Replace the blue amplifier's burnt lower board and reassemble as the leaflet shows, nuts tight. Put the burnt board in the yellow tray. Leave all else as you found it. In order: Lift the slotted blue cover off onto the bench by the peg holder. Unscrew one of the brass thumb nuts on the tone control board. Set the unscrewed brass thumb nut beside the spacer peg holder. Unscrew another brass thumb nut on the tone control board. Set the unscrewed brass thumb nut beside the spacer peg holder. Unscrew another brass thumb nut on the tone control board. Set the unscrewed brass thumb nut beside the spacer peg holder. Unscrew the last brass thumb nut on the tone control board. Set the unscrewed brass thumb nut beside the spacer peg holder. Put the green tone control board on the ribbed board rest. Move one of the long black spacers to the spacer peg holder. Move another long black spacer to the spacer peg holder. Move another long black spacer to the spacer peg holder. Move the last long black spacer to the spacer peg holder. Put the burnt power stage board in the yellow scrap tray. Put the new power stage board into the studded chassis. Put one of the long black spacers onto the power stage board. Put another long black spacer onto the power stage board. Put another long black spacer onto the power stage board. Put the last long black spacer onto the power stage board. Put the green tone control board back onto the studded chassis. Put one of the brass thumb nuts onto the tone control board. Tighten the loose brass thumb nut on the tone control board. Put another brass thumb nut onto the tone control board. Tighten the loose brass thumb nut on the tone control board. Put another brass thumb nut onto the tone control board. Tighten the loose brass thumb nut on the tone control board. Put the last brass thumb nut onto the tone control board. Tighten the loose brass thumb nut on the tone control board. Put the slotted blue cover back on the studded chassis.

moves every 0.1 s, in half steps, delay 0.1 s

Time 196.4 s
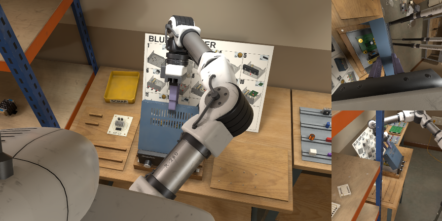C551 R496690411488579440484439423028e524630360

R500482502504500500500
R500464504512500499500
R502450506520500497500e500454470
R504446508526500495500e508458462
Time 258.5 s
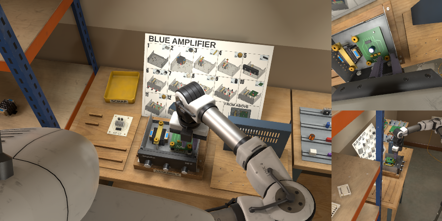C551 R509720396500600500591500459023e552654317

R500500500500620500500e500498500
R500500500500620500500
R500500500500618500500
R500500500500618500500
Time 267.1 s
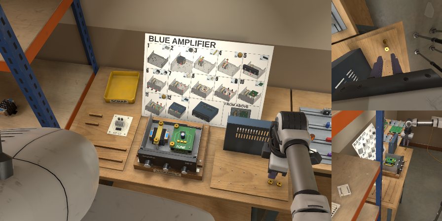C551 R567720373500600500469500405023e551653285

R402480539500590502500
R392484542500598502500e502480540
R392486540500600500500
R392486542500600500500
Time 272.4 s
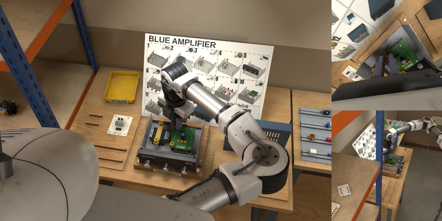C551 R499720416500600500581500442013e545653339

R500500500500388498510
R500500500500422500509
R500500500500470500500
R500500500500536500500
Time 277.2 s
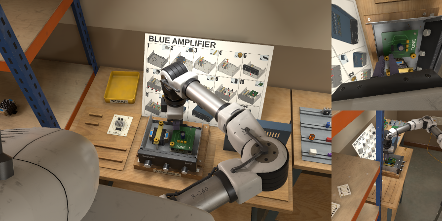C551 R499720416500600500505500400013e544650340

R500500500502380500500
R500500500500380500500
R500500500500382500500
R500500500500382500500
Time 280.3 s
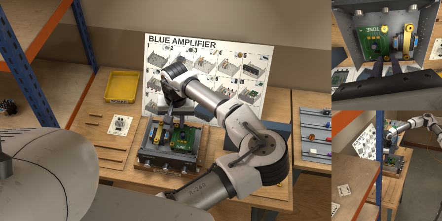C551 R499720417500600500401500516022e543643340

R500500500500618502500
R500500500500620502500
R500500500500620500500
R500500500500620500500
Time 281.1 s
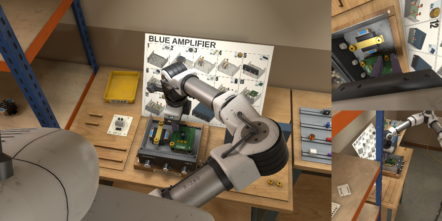C551 R499720417500600500536500593022e539634341

R500500500500464500500
R500500500500410500500
R500500500500386500500
R500500500500380500500
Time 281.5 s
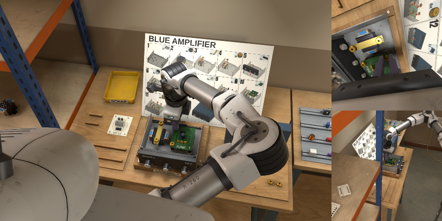C551 R499720417500600500518500598014e540635341

R500500500500380500500
R500500500500380498500
R500500500502380498500
R500500500500382500500
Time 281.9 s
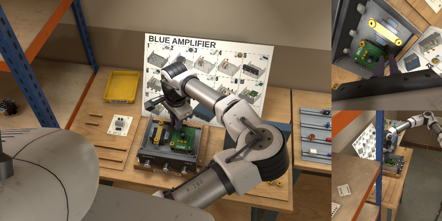C551 R499720416500600500443500582014e542640340

R500500500500382500500
R500500500500380500500e506526500
R500500500500380500500
R500500500500380500500
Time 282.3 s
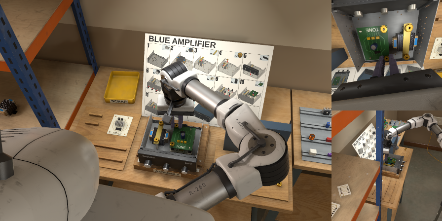C551 R499720416500600500400500495014e543645340

R500500500502380500500
R500500500502382500500
R500500500500382500500
R500500500500380498500
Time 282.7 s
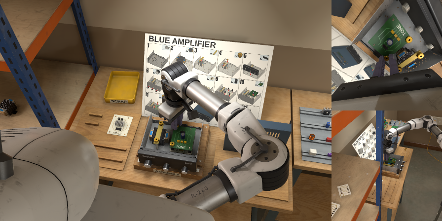C551 R499720416500600500442500419014e544649339

R500498500500380498500
R498500500500380500500
R498500500500380500500
R500500500500380500500
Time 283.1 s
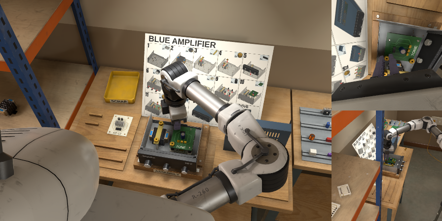C551 R499720417500600500528500404014e544651340

R500500500500382500500
R500500500500382500500
R500500500500380500500
R500498500500388500510
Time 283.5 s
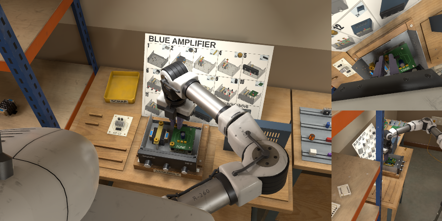C551 R499720417500600500592500461014e545653340

R500498500500422500509
hold
R500500500500536500500
R500500500500592500500
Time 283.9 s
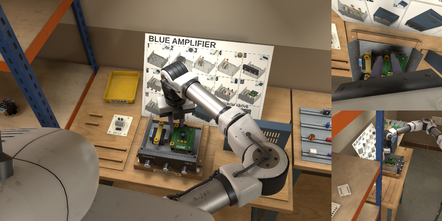C551 R499720417500600500598500518024e545655339

R500500500500616500500e500498500
R500500500500620500500
R500500500500620502500
R500500500500618502500
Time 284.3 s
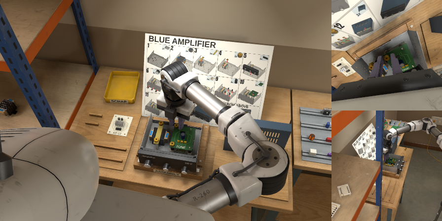C551 R499720417500600500582500443023e545654340

R500500498500618500500
R500500500500620500500
R500500500500620500500
R500500500500620500500
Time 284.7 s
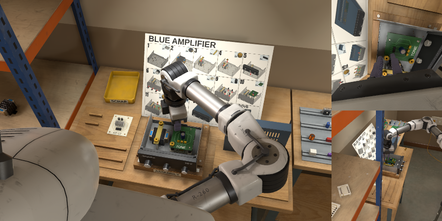C551 R499720416500600500507500400023e544651339

R498500500500620502500
R500500500500618502500
R502500500500618500500
R500500500500620500500
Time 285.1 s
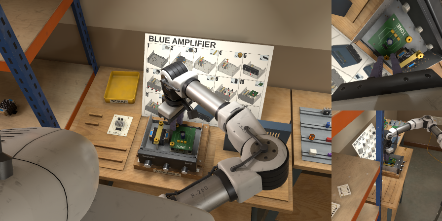C551 R499720416500600500426500432023e544648340

R498500500500620500500
R500500500500618500500
R500500500500618500500
R500500500500620502500e498488498
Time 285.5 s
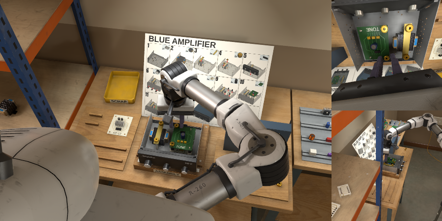C551 R499720417500600500401500515023e543644340

R500500500500620502500
R500500500500620500500
R500500500498620500500
R500500500500618500500
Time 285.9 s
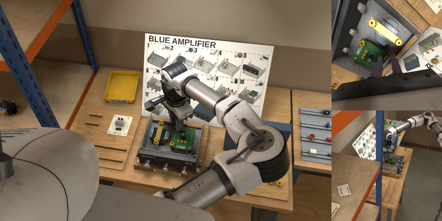C551 R499720417500600500441500581023e542640340

R500500500500618500500
R500500500500612502484
R500500500500578502500
R500500500500538500500
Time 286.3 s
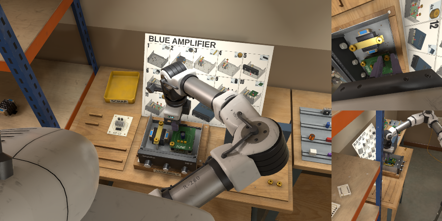C551 R499720416500600500535500594023e539634341

R500500498500514500500
hold
hold
hold
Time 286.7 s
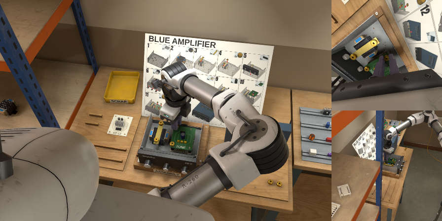C551 R499720417500600501551500586014e539633341

hold
R500500500498450500500
R500500500500400498500
R500500500500382500500e512530497
R500500500500382500500
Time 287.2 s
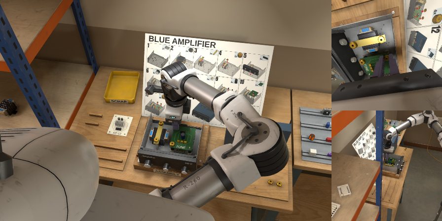C551 R499720416500600500506500600014e540635341

R500500500500380500500
R500500500502380500500
R500500500502380500500
R500498500502380500500
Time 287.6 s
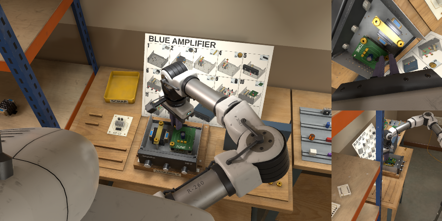C551 R499720416500600500426500567014e542641340

R500498500500382500500
R500498500500382500500
R500500500502380500500
R500500500502380500500
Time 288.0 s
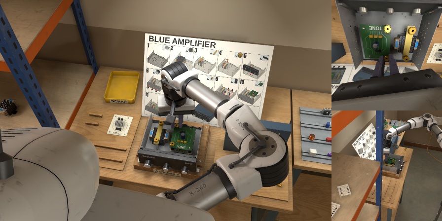C551 R499720416500600500401500484014e543645340

R500500500500382500500
R500500500500382498500
R500498500502380498500
R500498500502380500500
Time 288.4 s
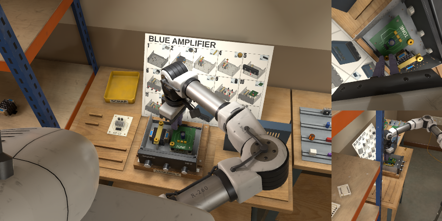C551 R499720416500600500451500413014e544648340

R500498500500380500500
R500498500500380500500
R500498500500380500500
R500498500500382498500
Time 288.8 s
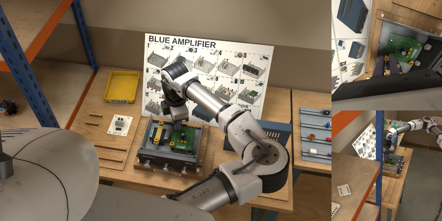C551 R499720416500600500528500404014e544651339

R500500500500382498500
R500500500500380500500
R500498500500380500500
R500498500500388500510
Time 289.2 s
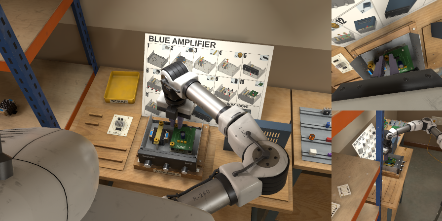C551 R499720416500600500592500462014e545653339

R500498500500422500509
hold
R500500500500536500500
R500502500500592500500e500500500
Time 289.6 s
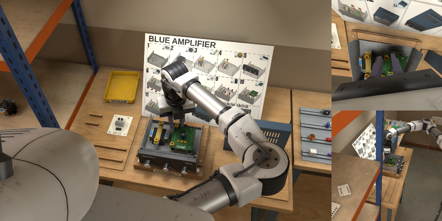C551 R499720416500600500599500514024e545655339

R500500500500616500500
R500500500500620500500
R500500500500620500500
R498500500500618500500
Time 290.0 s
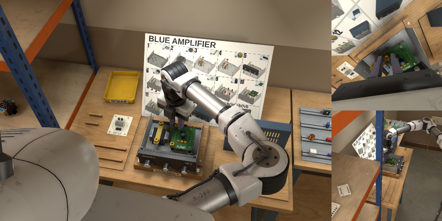C551 R499720417500600500575500434023e545653339

R500500500500618502500
R500500500500620502500
R500500500500620500500
R500500500500620500500
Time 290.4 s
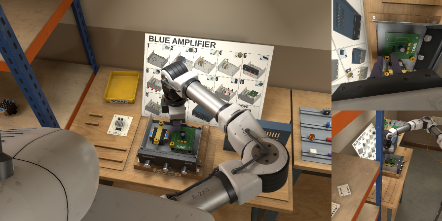C551 R499720417500600500507500400023e544651339

R500500500500620500500
R500500498500618500500e500494498
R500500500500618500500
R500500500500620502500
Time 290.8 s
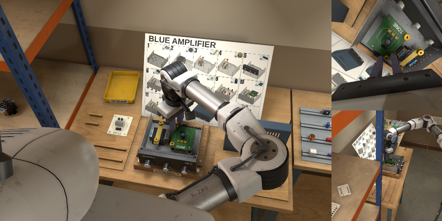C551 R499720416500600500419500441023e544648340

R500500500500620502500
R500500500500620500500
R500500500500618500500
R500500500500618500500
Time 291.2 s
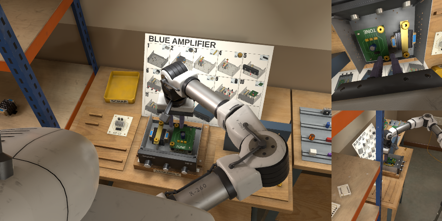C551 R499720417500600500404500527023e543645340

R500500500500620500500
R500500500500620500500
R500500500500618502500
R500498500500618502500
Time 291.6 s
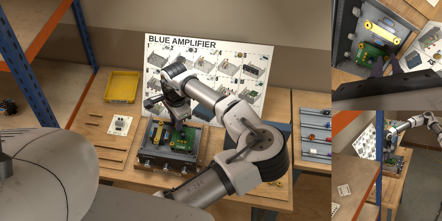C551 R499720417500600500461500592023e542640340

R500500500498620500500
R500500500498612500484
R500500500500578500500
hold
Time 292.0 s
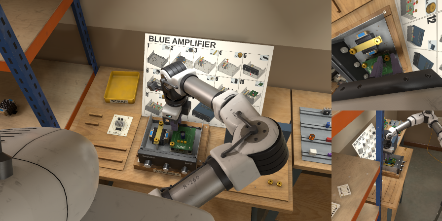C551 R499720417500600500542500591023e540635341

R500500500500466500500
R500500500500412500500
R500500500500390500500
R500500500500386500500
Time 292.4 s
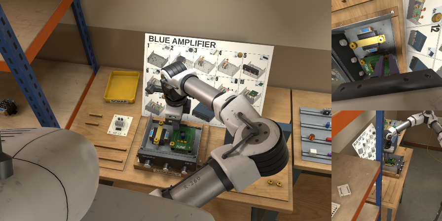C551 R499720416500600500508500600013e540636341

R500500500500386500500e512530495
R500500500500386500500
R500500500502386500500
R500500500502386500500
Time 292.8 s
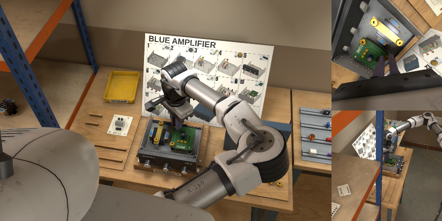C551 R499720416500600500430500571013e542641340

R500500500500388500500
R500500500500388500500
R500500500500386500500
R500500500500386500500
